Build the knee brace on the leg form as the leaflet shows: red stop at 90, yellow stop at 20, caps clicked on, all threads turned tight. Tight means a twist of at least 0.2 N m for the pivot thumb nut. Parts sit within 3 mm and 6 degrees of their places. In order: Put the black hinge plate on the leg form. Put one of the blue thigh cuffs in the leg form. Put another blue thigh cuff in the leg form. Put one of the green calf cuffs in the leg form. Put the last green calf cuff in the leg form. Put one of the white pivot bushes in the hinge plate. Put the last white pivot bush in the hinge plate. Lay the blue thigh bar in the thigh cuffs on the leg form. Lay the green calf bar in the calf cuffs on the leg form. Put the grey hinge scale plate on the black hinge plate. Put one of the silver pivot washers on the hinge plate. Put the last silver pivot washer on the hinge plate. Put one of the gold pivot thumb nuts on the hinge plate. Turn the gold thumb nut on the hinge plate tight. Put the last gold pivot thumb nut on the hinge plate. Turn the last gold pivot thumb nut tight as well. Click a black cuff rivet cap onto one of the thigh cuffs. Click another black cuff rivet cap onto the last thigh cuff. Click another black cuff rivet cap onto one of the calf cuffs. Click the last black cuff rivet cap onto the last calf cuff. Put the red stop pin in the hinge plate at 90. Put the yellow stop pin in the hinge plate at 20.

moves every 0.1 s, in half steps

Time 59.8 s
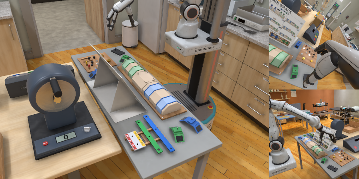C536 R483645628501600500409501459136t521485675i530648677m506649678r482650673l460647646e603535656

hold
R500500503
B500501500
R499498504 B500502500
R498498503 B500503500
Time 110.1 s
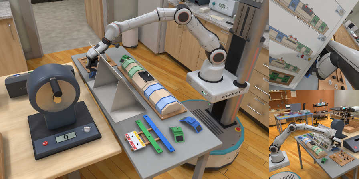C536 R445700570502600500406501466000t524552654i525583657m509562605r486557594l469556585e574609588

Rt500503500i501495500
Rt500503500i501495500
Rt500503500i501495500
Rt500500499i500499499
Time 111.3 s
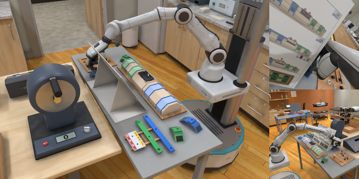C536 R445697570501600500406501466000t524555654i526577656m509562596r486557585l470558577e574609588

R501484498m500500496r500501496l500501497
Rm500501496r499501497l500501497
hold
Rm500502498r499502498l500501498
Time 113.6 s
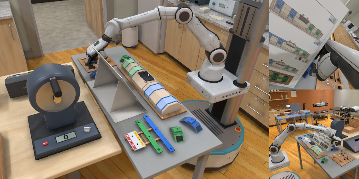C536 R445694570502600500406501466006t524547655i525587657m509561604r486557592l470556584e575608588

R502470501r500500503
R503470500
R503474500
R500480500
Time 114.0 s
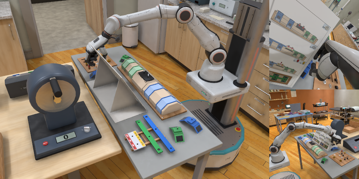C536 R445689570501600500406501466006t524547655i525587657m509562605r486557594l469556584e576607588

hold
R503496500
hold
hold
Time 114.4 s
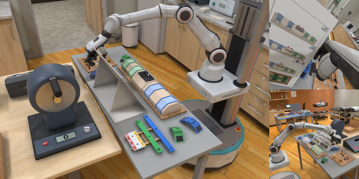C536 R445688570501600500406501466006t524547655i525587657m509562605r486557594l469556584e576607588

hold
R504502508500498500500
R506506512
R508508513500496500500
R506508509
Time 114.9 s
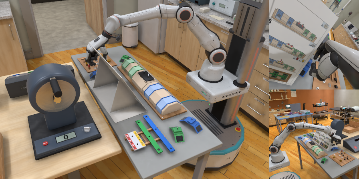C536 R446689572502600500407501464006t524547655i525587657m509562605r486557594l469556584e576607588

R505506506
R503504502
R503502500
hold
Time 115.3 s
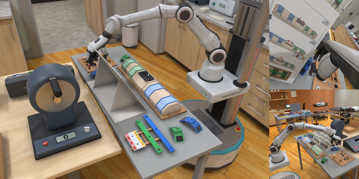C536 R446691573502600500407501464006t524547655i525587657m509562605r486557594l469556584e576607589

hold
hold
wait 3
R500508493
R499520484500500497500
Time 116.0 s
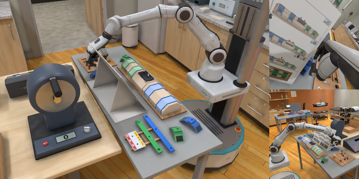C536 R446692572502600500407502464006t524547655i525587657m509562605r486557594l469556584e576607589

R500526483
R501522488
R502520497
R501518498
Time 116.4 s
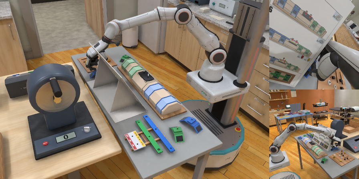C536 R446698570503600500407503464006t524547655i525587657m509562605r486557594l469556584e574609588

R502512501
R503506500
hold
hold
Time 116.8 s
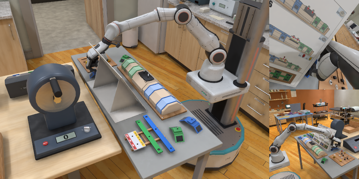C536 R446699569503600500407503464006t524547655i525587657m509562605r486557594l469556584e574609588

hold
Rt500505500i500495500
hold
Rt500504500i500495500
Rt500499499i500499499
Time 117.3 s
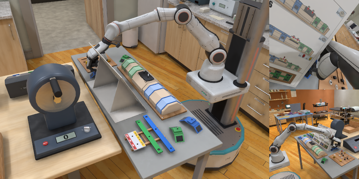C536 R446699569503600500407503464000t524551655i525583657m509562605r486557594l469556584e574609588

Rt501501498i501497498m500500498r500500498l501500499
Rt501505497i501494497m500499495r500500496l501501496
Rt501507497i501493497r500500496
Ri501494497m500500495r500500496l501501496
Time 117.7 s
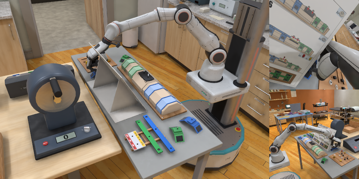C536 R446699569503600500407503464000t524551654i526582656m509561601r486557590l470556581e574609588

R502496501i501493497m500500495r500500496l501501497
R502490501m500500496r500500496l501501497
R502482501m500500496r500501496l500501497
R500478500t501506498m500500496r500501496l500501497
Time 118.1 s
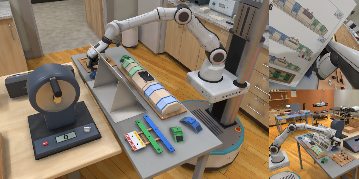C536 R446698570503600499407503464000t525555652i526577654m509561595r486557585l470558577e574609588

R500482500t500504499i500496499m500500496r499501496l500501497
R503490500m500501496r499501496l500501497
Rt500502500i500498500
Rt500501500i500499500m500502498r500502499
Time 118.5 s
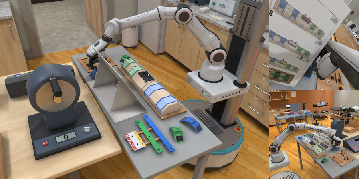C536 R446695569503600500407503464000t525556653i526577655m509562590r486558581l469559573e574609588

Rt500502500m500501501
Ri500498499r500501501l501499501
Rm500500502
hold
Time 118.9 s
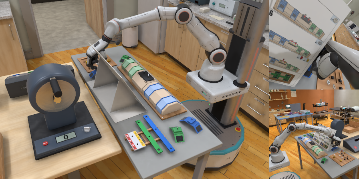C536 R446695569503600500407503464000t524556654i526577656m509563591r486560581l470558574e574609588

Rm500500501r500500501l500500501
Rt500501500i500499500
Rt500499500i500500501m500500499r500500499l500500499
Ri500501500m500500499r500500499l500500499
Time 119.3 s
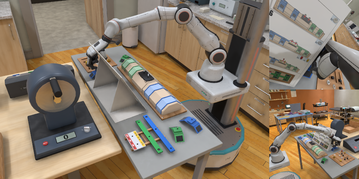C536 R446695569503600500407503464000t525556654i526577656m509563591r486559582l469558574e574609588

Rt500497500i500504500m500500502r500500501l501499501
Rt500492501i499509500r500497504l501497504
Rm499499510r500498508l501496505
Rm499499510r500499507l500499507
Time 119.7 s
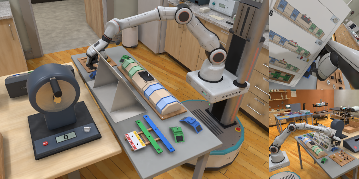C536 R446695569503600500407503464002t524550654i526584656m509563594r486557585l470556577e574609588

Rt500498500m500500504r500500506
Rm500500503l501501504
Rm500500503r500500503
R502492501l501500502
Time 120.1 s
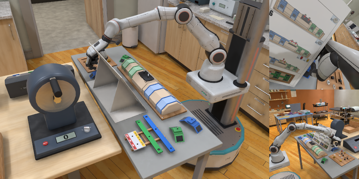C536 R446695569503600500407503464006t524547654i525587657m509562602r486557592l470556583e574609588

R502484501m500500503l500500501
R503474500m500500502
R501468498
R501470498
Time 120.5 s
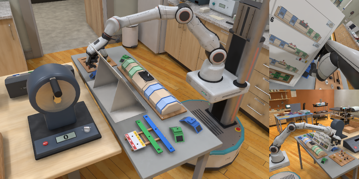C536 R446691569503600500407503464006t524547654i525587657m509561605r486557594l470555584e575608588

R502476501
R503486500
hold
hold
